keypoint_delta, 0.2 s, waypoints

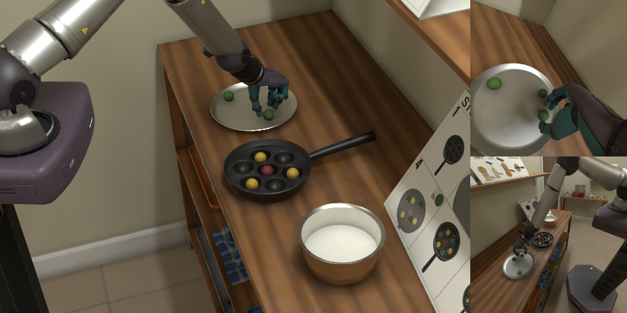R -4 1079 1549, 0 100 0, 68 0 73, 31, tips 15 23 124, 24 70 126, 6 70 126, -10 40 66, -21 39 59. Camera 1120, -5 62 78, 100 7 0

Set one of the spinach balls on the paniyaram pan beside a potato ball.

R502517499504500505494500494t500504500i500494500m500494500r500500500l500500500
